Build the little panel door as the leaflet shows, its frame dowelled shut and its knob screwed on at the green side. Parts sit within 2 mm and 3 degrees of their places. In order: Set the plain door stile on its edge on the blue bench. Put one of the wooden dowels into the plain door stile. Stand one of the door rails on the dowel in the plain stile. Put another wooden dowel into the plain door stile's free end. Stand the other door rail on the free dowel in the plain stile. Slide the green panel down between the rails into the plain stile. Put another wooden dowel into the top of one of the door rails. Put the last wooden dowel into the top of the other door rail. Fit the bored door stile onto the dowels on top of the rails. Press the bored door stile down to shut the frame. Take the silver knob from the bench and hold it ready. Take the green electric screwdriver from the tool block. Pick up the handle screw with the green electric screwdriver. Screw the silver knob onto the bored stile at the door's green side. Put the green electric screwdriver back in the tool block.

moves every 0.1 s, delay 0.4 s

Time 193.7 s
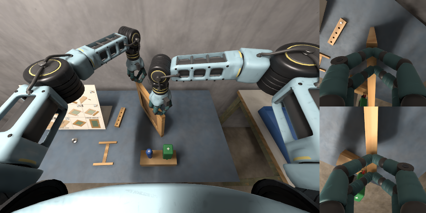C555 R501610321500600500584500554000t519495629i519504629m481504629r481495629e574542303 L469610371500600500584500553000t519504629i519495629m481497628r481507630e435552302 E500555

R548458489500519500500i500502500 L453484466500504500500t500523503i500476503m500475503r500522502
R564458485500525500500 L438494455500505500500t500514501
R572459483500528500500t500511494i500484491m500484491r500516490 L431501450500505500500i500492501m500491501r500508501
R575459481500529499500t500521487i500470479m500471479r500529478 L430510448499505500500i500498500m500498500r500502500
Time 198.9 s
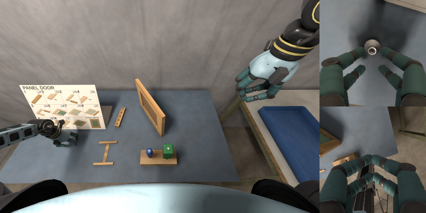C555 R567568309501600500594500467000t519493628i519504627m481505627r481494627e623536262 L369672301500600500597500524023t519520631i519480631m481479631r481518631e376561248 E500555

Rt500523486i500469478m500469478r500532478 Lt500498500i500502500m500504500r500495500
Rt500523485i500469476m500469476r500531476 Lt500501500i500499500m500504500r500495500
Rt500517490i500476483m500475482r500525482 Lm500499501r500495500
Rt500511494i500484490m500483489r500517489 Lt500495498i500508497m500505498r500494497
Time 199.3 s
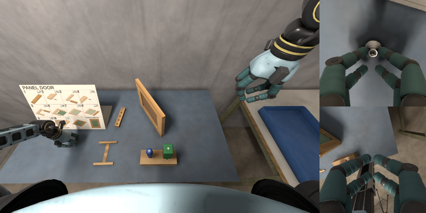C555 R567567309501600500594500467002t519490629i519508628m481508628r481491628e623536262 L369674301500600500597500524014t519516631i519485631m481484631r481512631e377562250 E500555

Rt500504498i500493496m500492496r500508496 Lt500490497i500516494m500511495r500489494
Rt500498501i500502501m500501501r500499501 Lt500486495i500521491m500518492r500484491
Rt500495503i500507503m500506503r500495503 Lm500515493r500487492
Rr500495502
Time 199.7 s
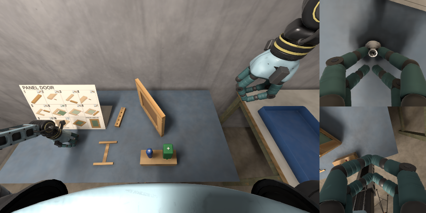C555 R567567309501600500594500467000t519494627i519504626m481505626r481495626e623536262 L369674301500600500597500524015t519516631i519485631m481486631r481506631e377562250 E500555

Rt500499500i500501501m500501500r500499500
Rt500513493i500483490m500482489r500518489
Rt500523486i500469478m500468477r500532477
R500500499500500501500t500521486i500470476m500470476r500531476 L501498499
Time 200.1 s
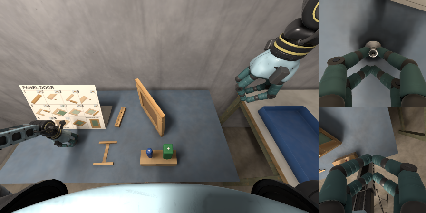C555 R567567309501600500594500467001t519491629i519508627m481508628r481492628e623536262 L369674301500600500597500524009t519513630i519488631m481491629r481502629e377562250 E500555

R493501505501498509500t500512492i500481486m500480485r500520485 L504486500500500499500
R483502513502496520500t500492501i500505500m500505500r500496500 L509470501500500497500
R470504523503492534500t500475504i500526505m500526505r500475505 L525458505500501492500
R460506530504490545500t500474504i500530506m500529505r500472505e505515494 L542452509501502486500
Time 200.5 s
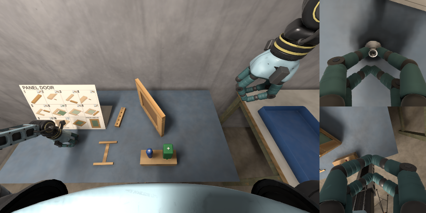C555 R567567309501600500594500467000t519494627i519504626m481505626r481495626e623536262 L369674301500600500597500524009t519513630i519488631m481491629r481502628e377562250 E500555

R453507536506489553500t500481503i500524505m500523504r500477504e505516494 L557451512501503481500
R450508539508490556500t500494501i500511502m500510501r500489501 L564451515501503478500
R448508541509491558500i500502500r500498500 L568451516501503477500
R448508541510493558500t500502500i500499500m500499500r500501500 L569452516501503476500
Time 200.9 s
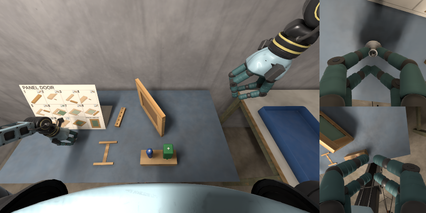C555 R561568313479598500594521472018t519480630i519514628m481515628r481485629e624538261 L373665302504600501597496524009t519513630i519488631m481491629r481502628e376559246 E500555

R448509541511494558500t500502500r500502500 L569452515501503476500
R449510541512497557500t500502500i500498500m500498500r500502500 L569452515501504476500
R456510537511499550500t500502500r500502500 L570452515501504476500
R464509531509500541500m500498500 L570453516501504476500
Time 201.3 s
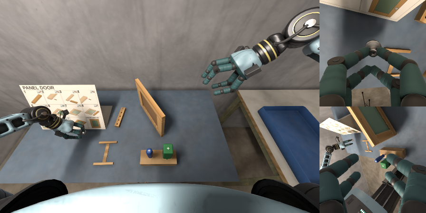C555 R543570324428569498569571485045t519469631i519531631m481531631r481469631e624543261 L392650307525597502594475521009t519513630i519488631m481491629r481502628e374555242 E500555

R476507520506501528500i500499500 L570453516501503476500
Ri500499500r500501500 L570453515502503476500
R495501503t500501500r500501500 L570452514502503476500
Ri500499500m500498500r500502500 L571452514503503475500
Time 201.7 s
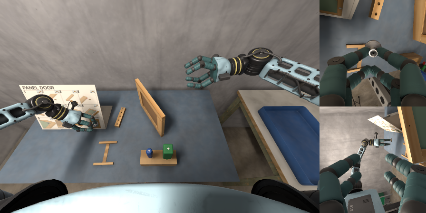C555 R526572336402519497519598497042t519471631i519529631m481530631r481471631e620552270 L414636312548588502586452517009t519513630i519488631m481491629r481502628e375554243 E500555

Ri500499500 L571453514503502475500e507503526
L571454515503502475500e509503529
L570454516503501476500
L570454516503501476500
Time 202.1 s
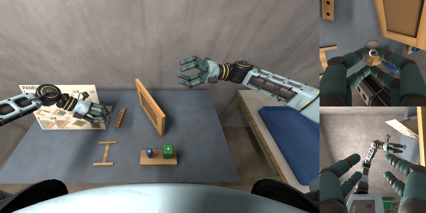C555 R522573340400501498501600500040t519472631i519528631m481529631r481472631e616560276 L436621318568573502573432513009t519513630i519488631m481491629r481502628e375555247 E500555

L570453516503501476500
L570453515503501476500
L570453515503501476500
L571454515503501476500
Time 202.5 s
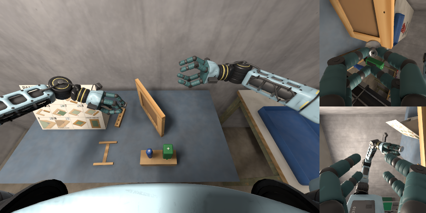C555 R521573340400500499500600500039t519472631i519528631m481527631r481473631e616560276 L458606323584554502553416509009t519513630i519488631m481491629r481502628e377556255 E500555

L571454516503500476500e529518539
L570455515503500476500e533519539
L562460513503500479500e533520534
L551467510503500482500e531519528
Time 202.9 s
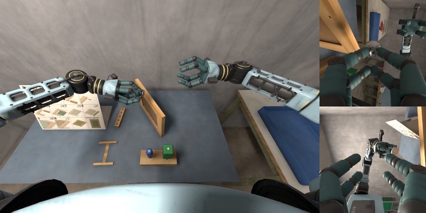C555 R521573340400500499500600500039t519472631i519528631m481527631r481473631e616560276 L479592329595532502531405505009t519513630i519488631m481491629r481502628e382559265 E500555

L534477507e522514518
L518487503501499493500
L507494501
hold
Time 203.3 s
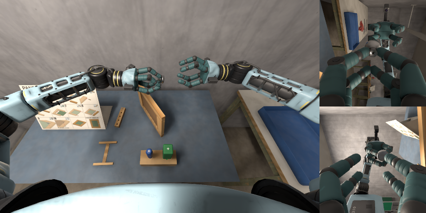C555 R521573340400500499500600500039t519472631i519528631m481527631r481473631e616560276 L500578334600509501509400501009t519513630i519488631m481491629r481502628e391564277 E500555

hold
hold
hold
hold
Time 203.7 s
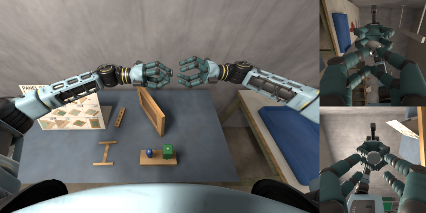C555 R521573340400500499500600500039t519472631i519528631m481527631r481473631e616560275 L506573335600501502501400500009t519513630i519488631m481491629r481502628e396567281 E500555

hold
L499500498
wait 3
R494500499t500506500i500495500m500496500r500505500
R488501499500500501500
R483501499t500506500m500496500r500505500
R481501499500499501500t500506499i500496500m500496500r500505500
R481500499t500506500i500496500m500496500r500505500
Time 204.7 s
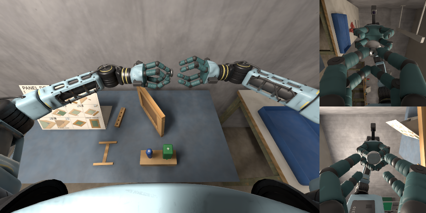C555 R521573340400500499500600500039t519472631i519528631m481527631r481473631e616560276 L506573335600500502500400500009t519513630i519488631m481491629r481502628e396568281 E500555

R483500500t500505500i500496500m500496500r500505500
R488499499t500505500i500496500m500496500r500505500
Rt500505500i500496500m500496500r500505500
Rt500505500i500496500m500496500r500505500
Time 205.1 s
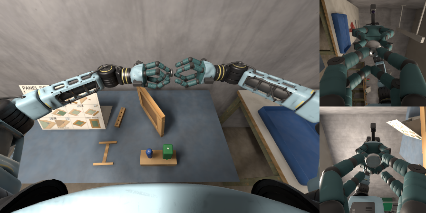C555 R517573340400499498499600500027t519479631i519523631m481523631r481478631e614561277 L506574335600501502501400500009t519513630i519488631m481491629r481502628e396568281 E500555

Rt500505500i500496500m500496500r500505500
R499500498t500505500i500496500m500496500r500505500
Rt500501500i500496500m500496500r500505500
Rt500499500i500496500m500501500r500505500
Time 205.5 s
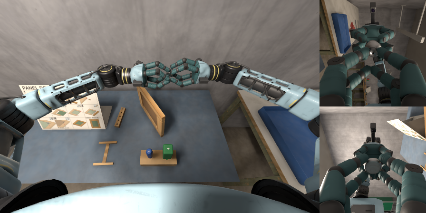C555 R513573340400499498499600500016t519486631i519518631m481518631r481484631e612562279 L507573335600500502500400500009t519513630i519488631m481491629r481502628e396568281 E500555

Rt500505498i500495498m500495498r500506497
Rt500511495i500489495m500489495r500512494
Rm500488495
Rt500508497
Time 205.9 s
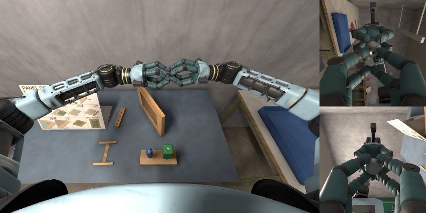C555 R513573340400499498499600500008t519490632i519514631m481514631r481489631e612562279 L506574335600501502501400500008t519513630i519488631m481491629r481502628e396568281 E500555

Ri500490496
Rt499506498
Rr500511495
Lt500492497i500515494m500510496r500491495
